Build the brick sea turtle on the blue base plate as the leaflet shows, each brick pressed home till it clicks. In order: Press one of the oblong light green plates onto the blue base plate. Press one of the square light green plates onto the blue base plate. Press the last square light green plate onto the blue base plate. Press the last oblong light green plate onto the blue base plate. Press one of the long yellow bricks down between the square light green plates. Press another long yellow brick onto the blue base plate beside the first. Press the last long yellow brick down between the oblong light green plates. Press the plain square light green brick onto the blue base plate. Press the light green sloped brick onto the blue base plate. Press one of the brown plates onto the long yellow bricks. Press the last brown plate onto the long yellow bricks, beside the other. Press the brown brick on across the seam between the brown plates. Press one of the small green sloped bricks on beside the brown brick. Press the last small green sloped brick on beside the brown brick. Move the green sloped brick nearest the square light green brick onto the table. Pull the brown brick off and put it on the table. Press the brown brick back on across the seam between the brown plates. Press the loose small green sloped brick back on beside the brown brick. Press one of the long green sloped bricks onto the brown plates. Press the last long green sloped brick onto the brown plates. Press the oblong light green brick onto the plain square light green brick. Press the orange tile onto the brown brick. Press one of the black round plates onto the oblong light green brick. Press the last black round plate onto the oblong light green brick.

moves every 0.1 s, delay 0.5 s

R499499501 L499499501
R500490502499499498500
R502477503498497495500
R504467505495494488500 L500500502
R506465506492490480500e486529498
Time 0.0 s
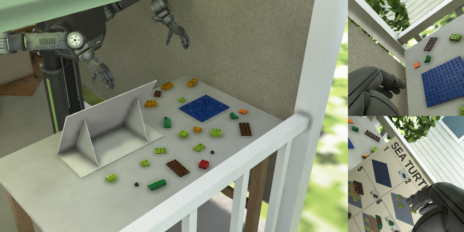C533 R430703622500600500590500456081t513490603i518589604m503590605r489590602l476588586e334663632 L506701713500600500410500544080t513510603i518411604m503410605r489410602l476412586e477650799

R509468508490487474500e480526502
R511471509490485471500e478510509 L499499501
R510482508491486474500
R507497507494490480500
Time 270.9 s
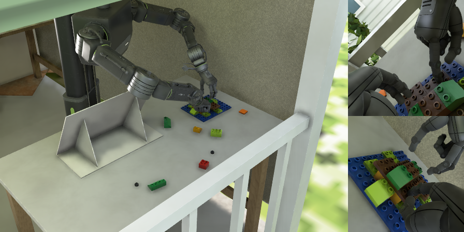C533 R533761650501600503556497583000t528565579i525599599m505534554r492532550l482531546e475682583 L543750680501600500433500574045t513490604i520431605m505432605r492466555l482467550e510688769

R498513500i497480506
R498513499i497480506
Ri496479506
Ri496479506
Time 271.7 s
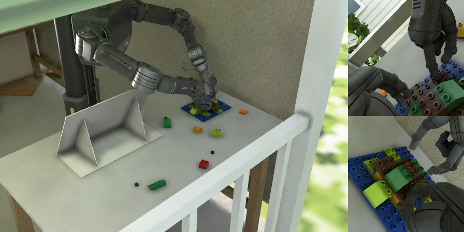C533 R533759651495600493556508582000t528565579i525596600m505534554r492532550l482531546e479679586 L543750680501600500433500574045t513490604i520431605m505432605r492466555l482467550e510688768

R497513497i496475506 L502501500500501501500
R497512497 L505503500
L506508499500502501500
Ri495475505 L504514499500501500500
L502516500
L500515500
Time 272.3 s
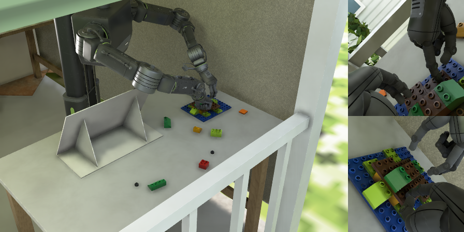C533 R534758651495600493556508582000t528565579i525595601m505534554r492532550l482531546e479679586 L543750680500600500433500574045t513490604i520431605m505432605r492466555l482467550e510688768

R497512496i495475505 L500511500
R497512496i496474505
hold
R497512496494500504500
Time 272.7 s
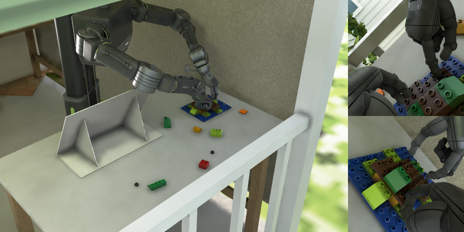C533 R534758651495600493556509582000t528565579i525594601m505534554r492532550l482531546e479679587 L545754680500600500434500575045t513490604i520431605m505432605r492466555l482467550e510690767

Lt500497500i500503500m500502500
Ri495474505 Lt500495500i500505500m500505500
Ri495473504 Lt500495500i500505500
Lt500496500i500505500m500505500
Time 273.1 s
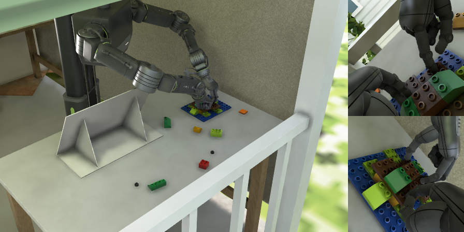C533 R534758651495600493556509582000t528565579i524594602m505534554r492532550l482531546e479679587 L545757680500600500434500575045t513490604i520431605m505432605r492466555l482467550e509691767

Lt500496500i500505500m500504500
Ri496473504 Li500505500m500504500
Ri496473504 Lt500501500i500505500m500504500
Lt500494499m500503499
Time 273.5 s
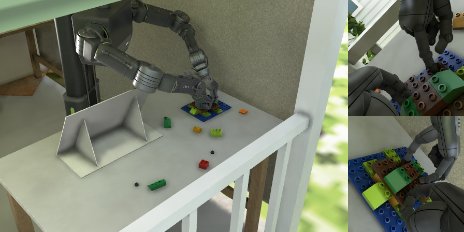C533 R534758651494600492556510582000t528565579i524594602m505534554r492532550l482531546e479679587 L545757680500600500434500575039t513487604i520435605m505435605r492466555l482467550e509691767

Lt502479494i499511497m500510496r500500498l500500498
Ri496472504 Lt504466486i498517494m500516493
Lt504464484i497519493m499518492r500500497
Lt504464484i497521493m499520492l501500498
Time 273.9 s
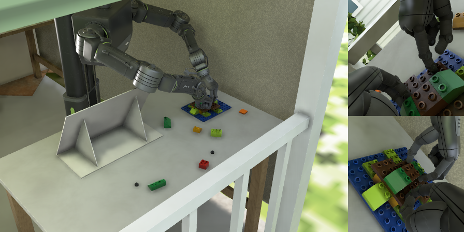C533 R534758652494600492556510583000t528565579i524593602m505534554r492532550l482531546e479679587 L545757680500600500434500575031t513483604i520439605m505439605r492466555l482467550e509691767

Lr500500498
Lr500500498l500500498
Ri496472505 Lt505464483r500500498l500500498
hold
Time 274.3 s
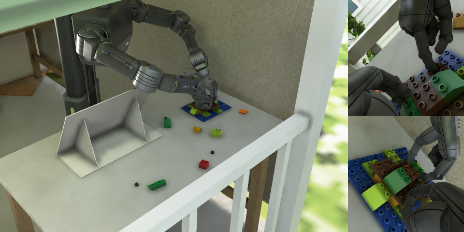C533 R534758652494600493556510583000t528565579i524593602m505534554r492532550l482531546e479679587 L545757680500600500434500575025t513479603i520441605m506441604r492466554l482467548e509691767

Lr500500498l500500498
L500499499502500501500
Ri496471504 L500498499503500503500
R496513495 L500497499504500504500r500499498l500499499
L500497499503500503500
R496512495 L500496499500500500500
L499495500496500496500
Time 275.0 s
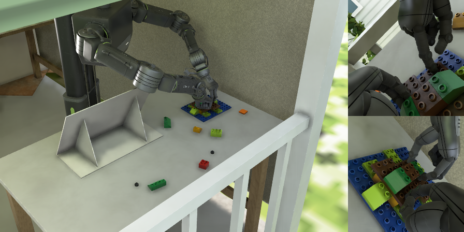C533 R534758652494600493556510582000t528565579i524593602m505534554r492532550l482531546e479679587 L545757680500600500434500575025t512479604i519441605m505441605r492466550l482467545e509691767

L499495500493500494500
L499494500493500493500
L500494499497500497500
L500493499503500502500
